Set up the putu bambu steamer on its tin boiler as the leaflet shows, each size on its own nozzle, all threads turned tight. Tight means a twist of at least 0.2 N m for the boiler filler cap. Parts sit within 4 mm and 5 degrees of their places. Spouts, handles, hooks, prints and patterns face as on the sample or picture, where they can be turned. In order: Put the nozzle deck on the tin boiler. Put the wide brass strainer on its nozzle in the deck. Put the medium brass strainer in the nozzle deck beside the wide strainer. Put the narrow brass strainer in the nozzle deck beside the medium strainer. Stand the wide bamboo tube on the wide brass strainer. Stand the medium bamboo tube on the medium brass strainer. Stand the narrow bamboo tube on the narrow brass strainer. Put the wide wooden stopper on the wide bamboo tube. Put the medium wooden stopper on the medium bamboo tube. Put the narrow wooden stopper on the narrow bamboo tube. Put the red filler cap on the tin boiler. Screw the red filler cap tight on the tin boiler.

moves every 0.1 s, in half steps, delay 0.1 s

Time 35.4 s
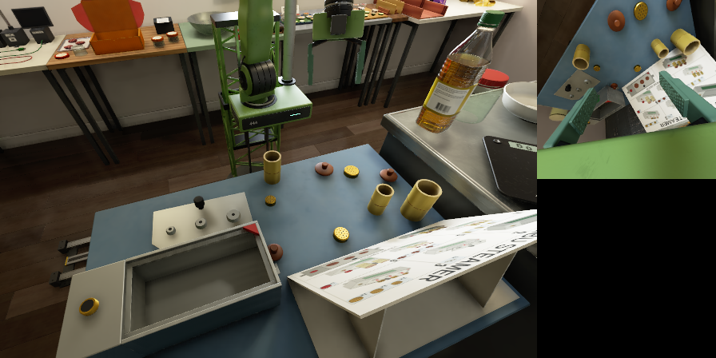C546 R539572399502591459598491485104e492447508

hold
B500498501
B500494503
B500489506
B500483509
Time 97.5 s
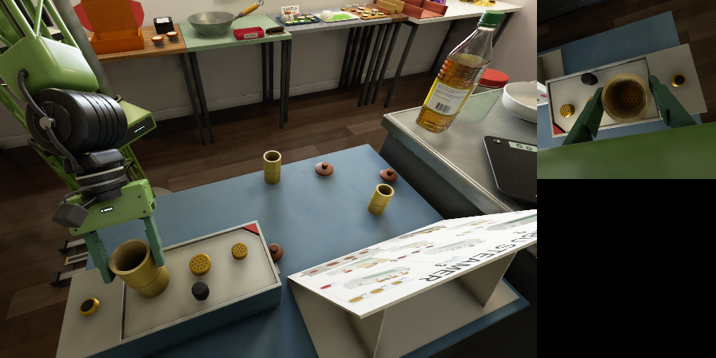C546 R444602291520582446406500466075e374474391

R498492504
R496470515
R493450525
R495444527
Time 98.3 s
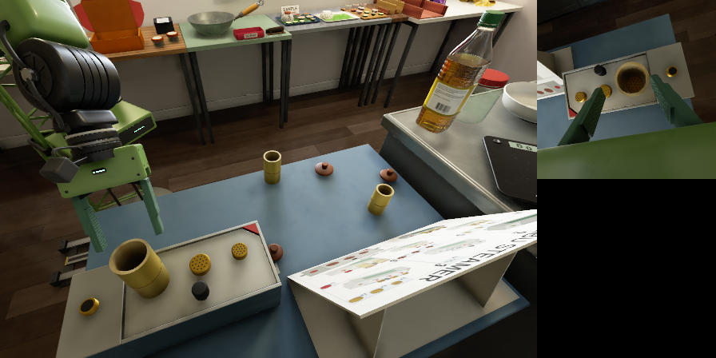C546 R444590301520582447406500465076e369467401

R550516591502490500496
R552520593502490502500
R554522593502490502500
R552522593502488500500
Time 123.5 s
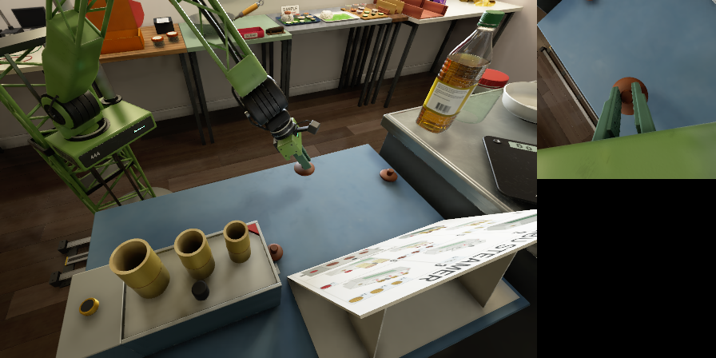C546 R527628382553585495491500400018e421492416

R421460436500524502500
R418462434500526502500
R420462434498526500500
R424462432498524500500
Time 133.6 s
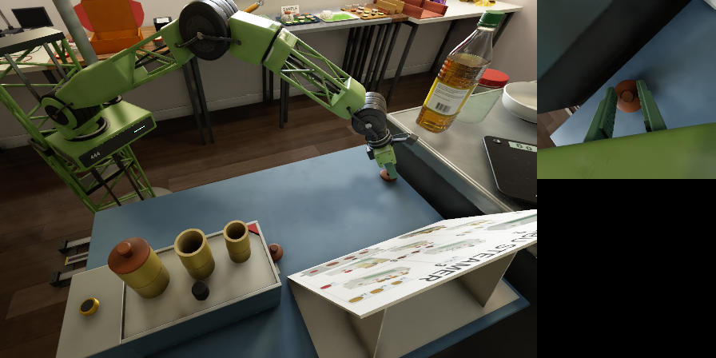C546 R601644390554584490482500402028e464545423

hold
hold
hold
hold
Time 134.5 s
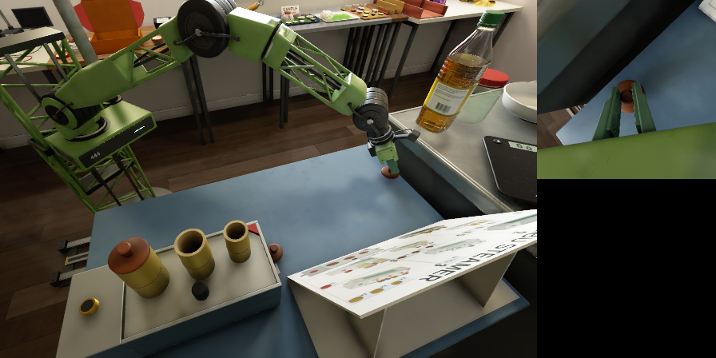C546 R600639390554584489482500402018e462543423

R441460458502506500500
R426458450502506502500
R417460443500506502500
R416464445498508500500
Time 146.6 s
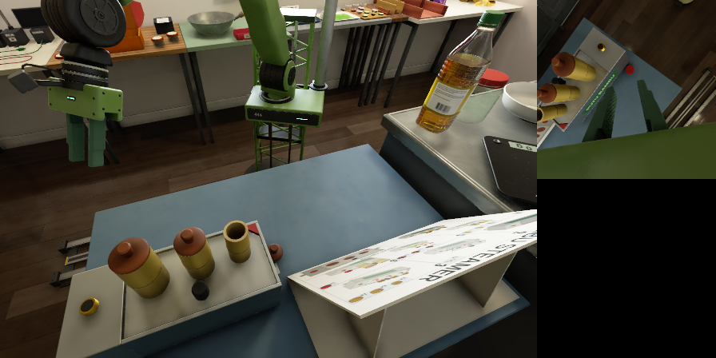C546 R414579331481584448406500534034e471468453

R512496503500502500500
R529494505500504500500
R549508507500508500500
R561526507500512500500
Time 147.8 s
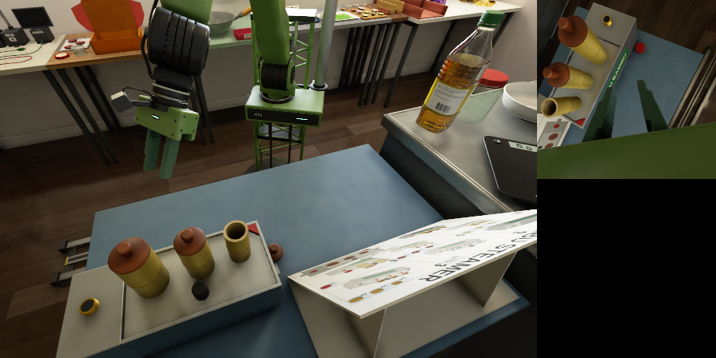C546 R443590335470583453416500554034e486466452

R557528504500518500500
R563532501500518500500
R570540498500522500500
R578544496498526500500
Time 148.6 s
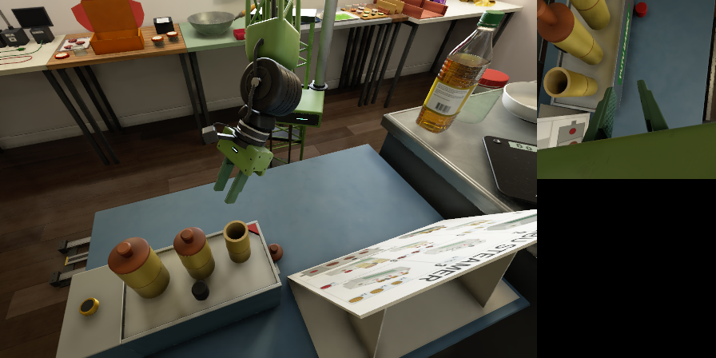C546 R475607333455583466439500579034e504472438

R586548477500524500500
R584552475500524500500
R580552473500522500500
R574552474500520500500
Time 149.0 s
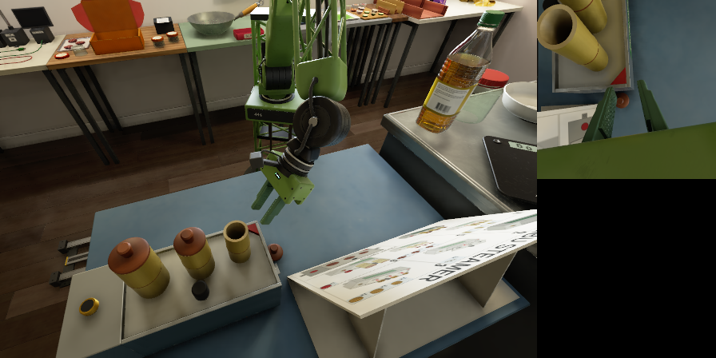C546 R494618328449582474455500589034e517481425

R552552482500516500500
R531550489498510500500
R505548491498506500500
R491544493500506500500
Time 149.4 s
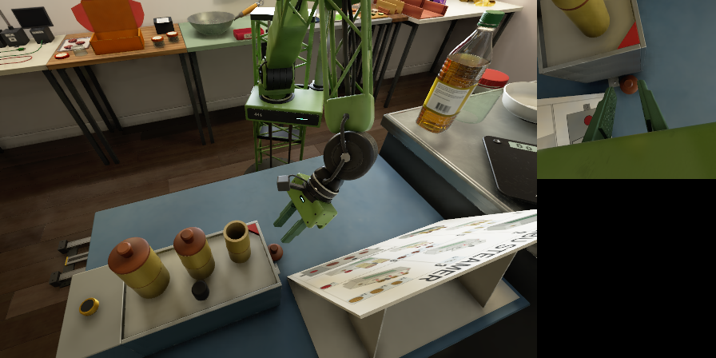C546 R504629324447582479464500593034e525490415

R490526497
R498508500
hold
hold
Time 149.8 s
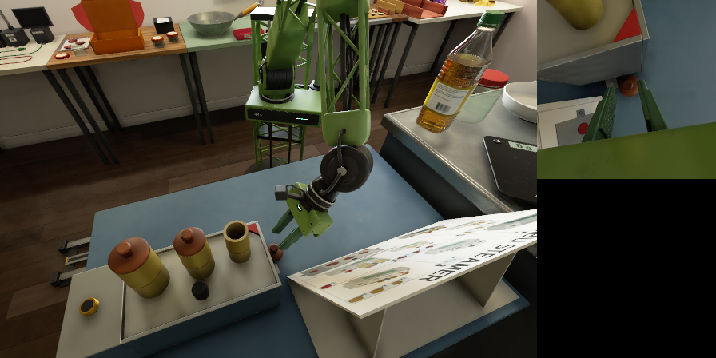C546 R502634324446582481467500594034e525494410

hold
R500498500
hold
R498498498
hold
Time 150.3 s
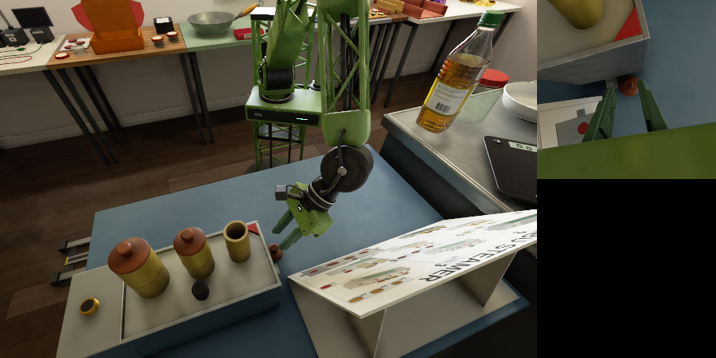C546 R502634324446582481466500594034e525494410

hold
hold
R492518497
R483536494
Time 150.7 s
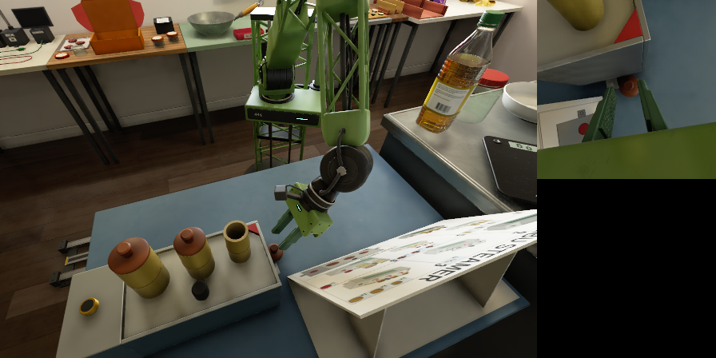C546 R502634324446582481466500594034e525494410

R481542492
R483536496
R488526497
R492518497
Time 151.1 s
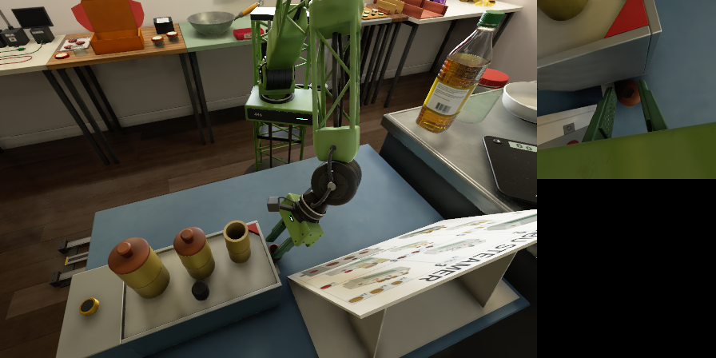C546 R498642322446582481467500594034e524499405

R496508498
hold
hold
R500500500500500500465
hold
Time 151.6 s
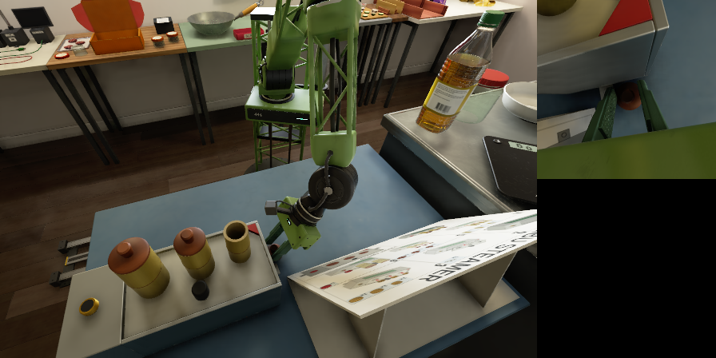C546 R497644322446582481466500594034e523500404

hold
hold
hold
hold
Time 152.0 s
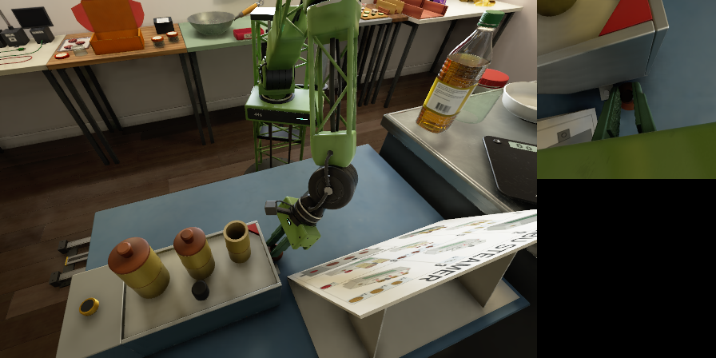C546 R497644322446582481467500594019e523500404

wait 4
R500502500
hold
hold
R500482502
R499464510500498500500
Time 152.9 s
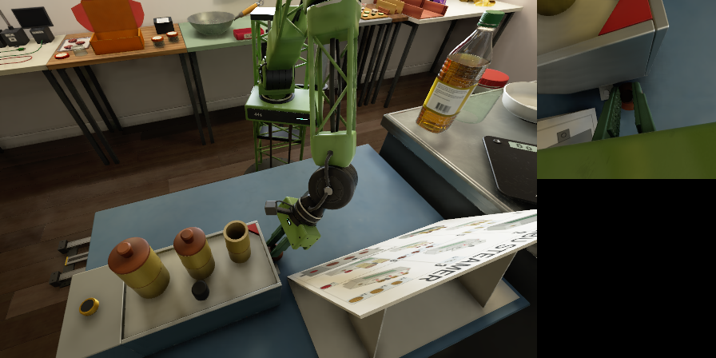C546 R497644322446582481467500594018e523500404

R498458538500492500500
R497464565500486500500
R497464583500480500500
R496462589500476500500
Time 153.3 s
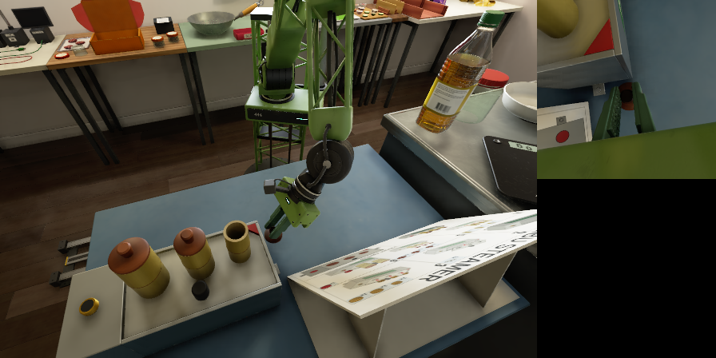C546 R497635332448582476459501591018e522492413

R492456579502474500500
R489448564502476500500
R484438540500476500500
R478428520500474500500
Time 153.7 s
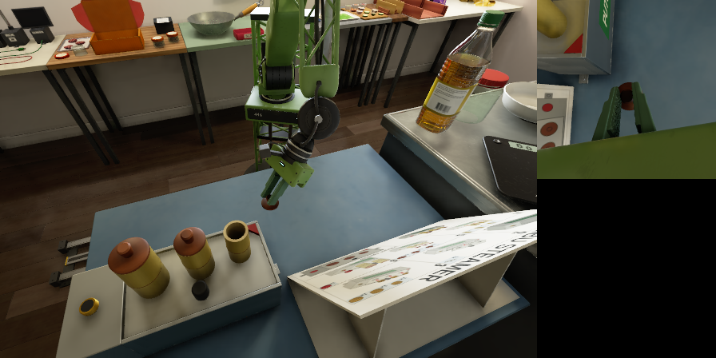C546 R495625348453582467442500582018e519478430

R474420497502472500500
R471418475500470500500
R473426457500472500500
R478436446500472500500
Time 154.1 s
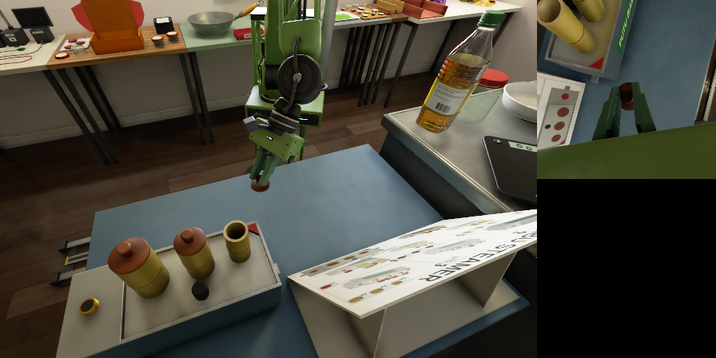C546 R489607346462582458426500567018e512467446

R481450436500474500500
R483456431498474500500
R486466427498476500500
R490472427500478500500
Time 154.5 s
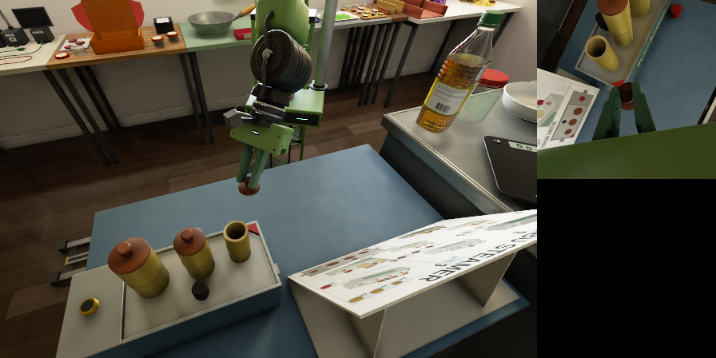C546 R485596332471582451414500551018e506466448

R490478427500480500500
R490480429498480500500
R491480433498482500500
R491486437500486500500
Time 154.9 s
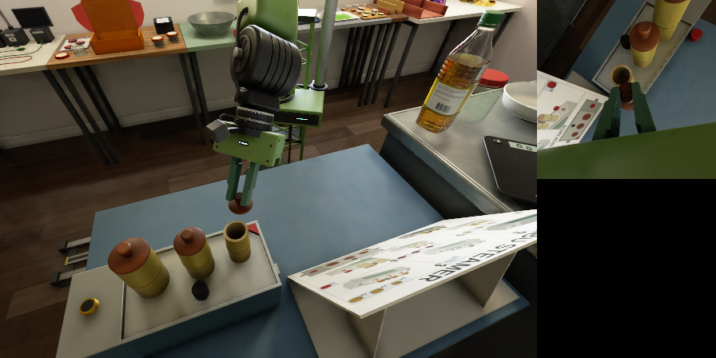C546 R483591316479582447407500538018e503469442

R493500454500490500500
R497514472500492500500
R499512488
hold
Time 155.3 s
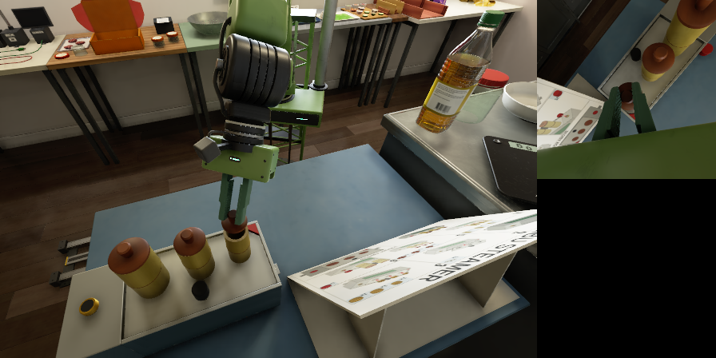C546 R482592307483582446405500531018e500473436

hold
hold
R500510498
R500518498
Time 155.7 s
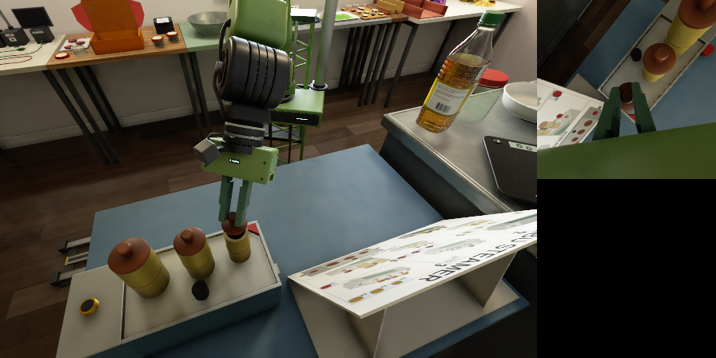C546 R482592307483582446405500531018e500474435

R500520498
R500516500
R500516502
R500518500
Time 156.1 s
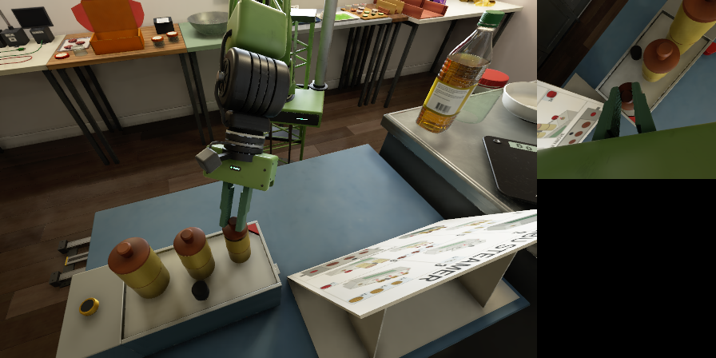C546 R482596307483582446405500531018e500475433

R500518498
R500518498
R500524498500500500500
R500528496
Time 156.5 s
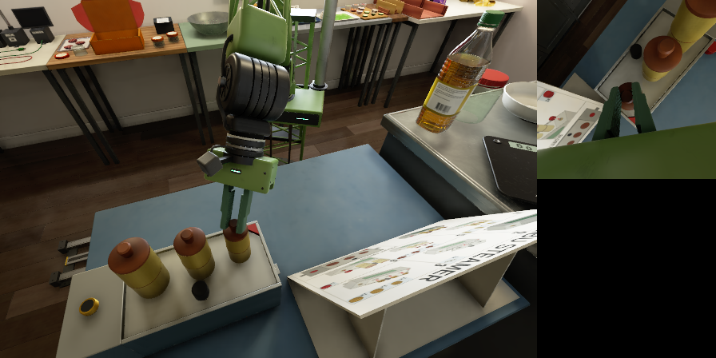C546 R482598307483582445405500531018e500475432

R500530496
hold
hold
R500516498
R500504500502500500516
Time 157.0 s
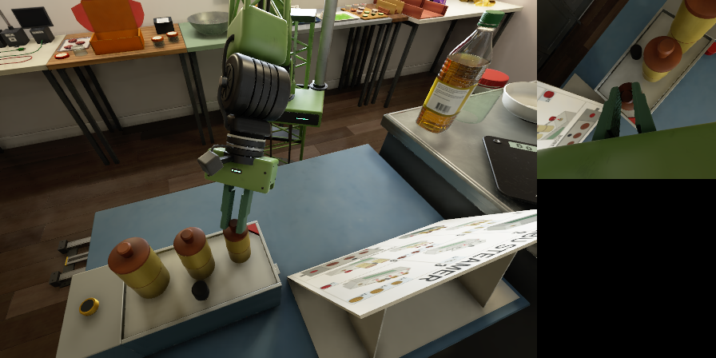C546 R482598307482581445405500531018e500475432

R500502500
hold
hold
R500494502
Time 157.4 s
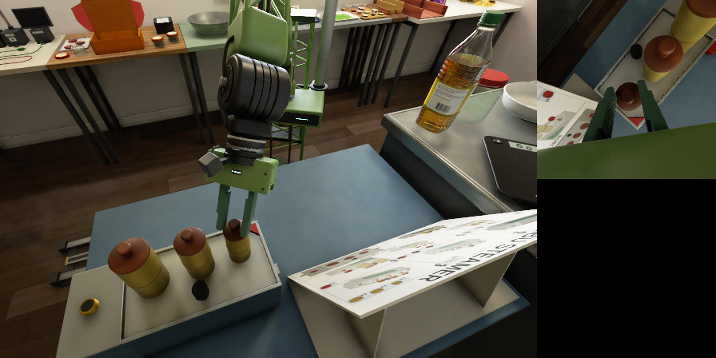C546 R482598306482582445405500531035e500476433

R503474508
R504452516500498500500
R500444518500494500500
R490452515502492500505
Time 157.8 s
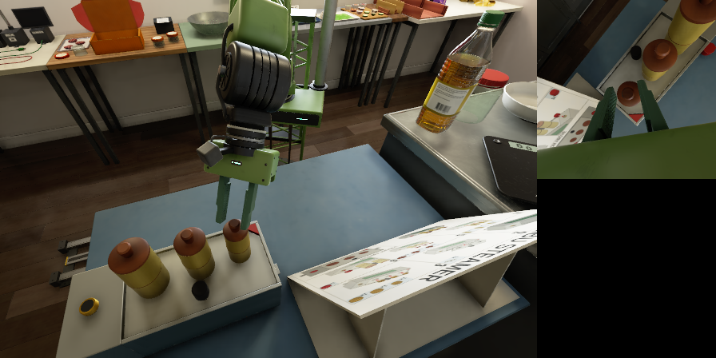C546 R482592308483582445405500530035e501473436

R467480516502492500500
R448506520500490500509
R440526521500488500500
R442532518500488500504
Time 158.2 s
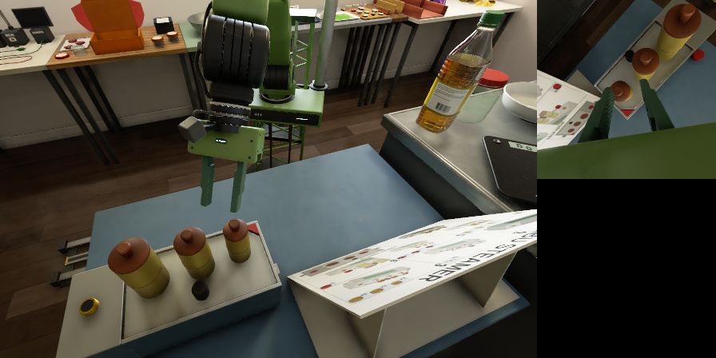C546 R476587312486582445403500524044e497470442

R447532516500490500500
R453530515500490500505
R459528512500490500500
R461528510500490500500
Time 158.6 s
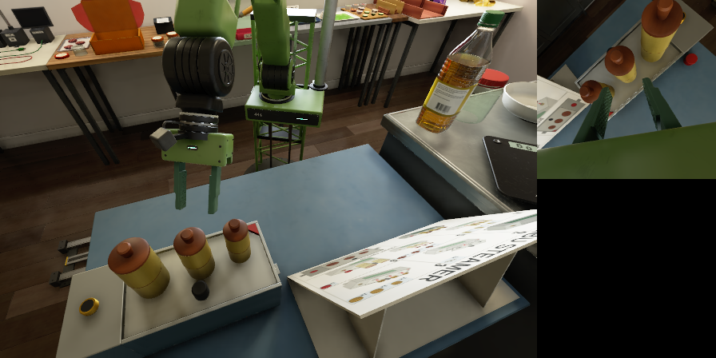C546 R464594316491582444401500516053e489471441

R461528508500488500500
R460528506500488500500
R456530507500488500500
R452532505500488500500
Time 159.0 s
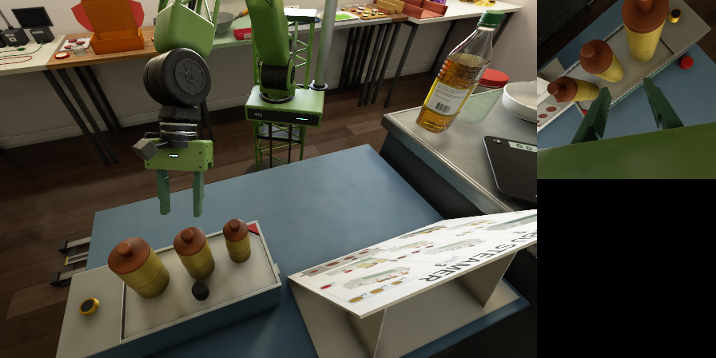C546 R455600318496582443400500508053e482473439

R444538502500486500500
R434546499500482502500
R421550496500478502500
R415552493500478500500
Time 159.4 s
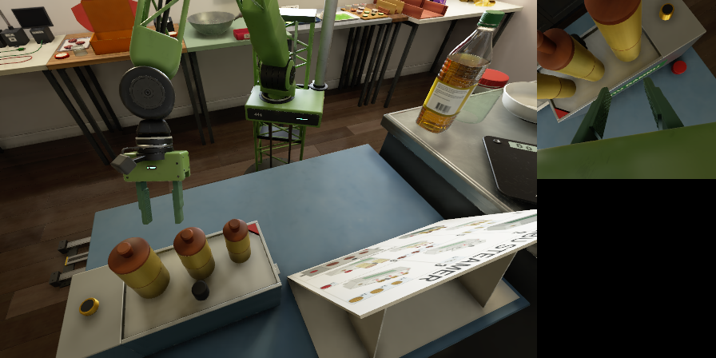C546 R443609318502582443400500496053e472478434

R412554487500478500500
R414554483500478500500
R411554481500480500500
R413554481500484500500
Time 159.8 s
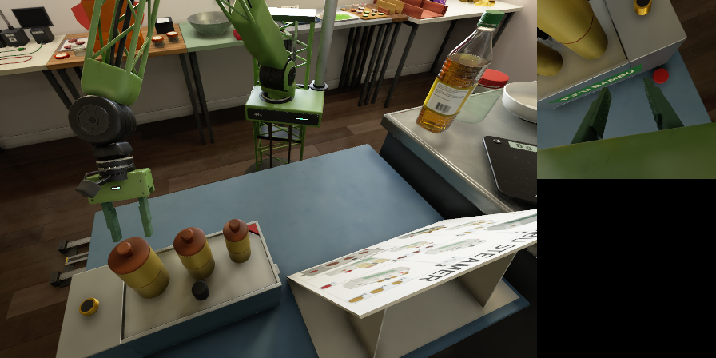C546 R424620316512582445402500479053e455490427

R426548482500486500500
R442544482500488500500
R466542484500492502500
R492538483
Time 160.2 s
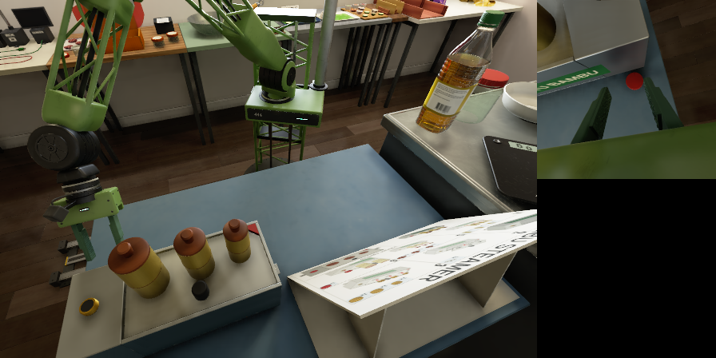C546 R407631312518583447405500468053e441502420

R503522488500498500500
R502508496
hold
hold
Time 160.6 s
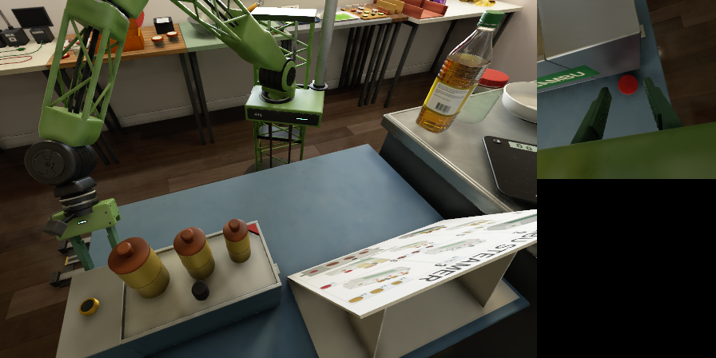C546 R406637310519583447406500466053e439507416

hold
hold
R503518492
R506536483
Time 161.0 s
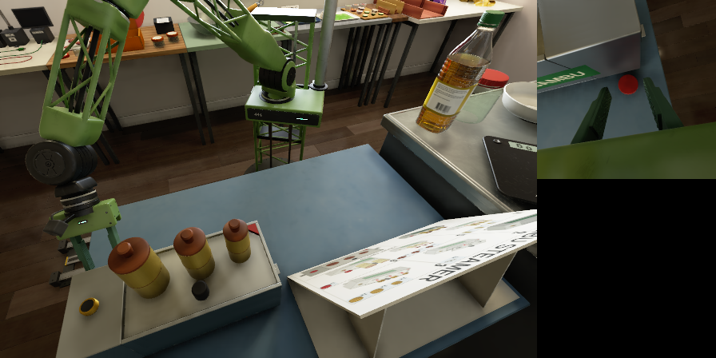C546 R406637309519583447406500466053e439507416

R506544479
R506536483
R505526487
R503518492
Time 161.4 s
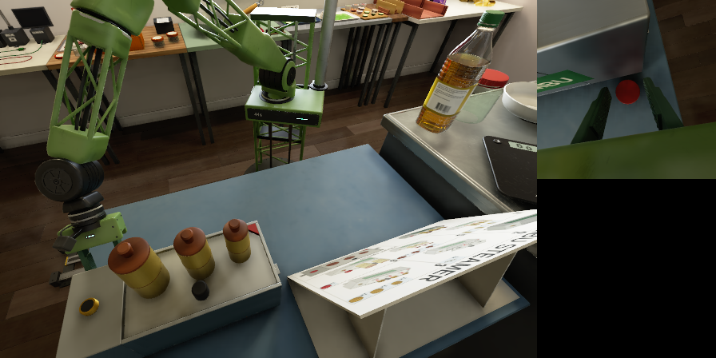C546 R408646306519583447406500466053e438513411

R500506498
hold
hold
R500500500500500500480
R500500498
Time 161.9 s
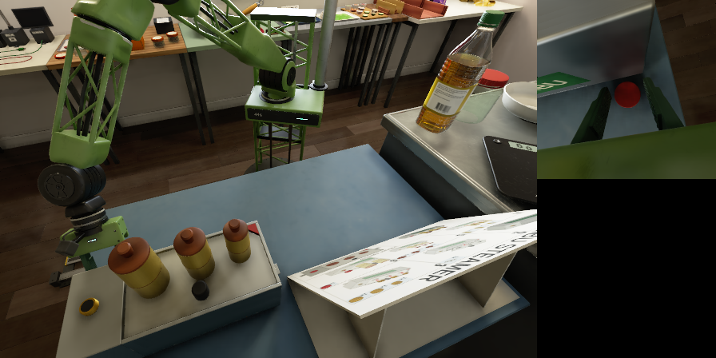C546 R408647305519583447406500466053e438514410

hold
hold
hold
hold
